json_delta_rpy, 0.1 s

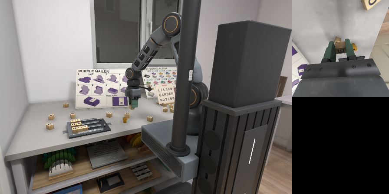R 385 146 825, 0 0 -100, -100 1 0, 28. Base. Camera -454 525 1119, 85 -47 -26, -48 -88 3

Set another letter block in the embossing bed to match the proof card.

{"arm": {"position": {"x": -8.5, "y": 26.4, "z": 0.6}, "grip": 0.25}}
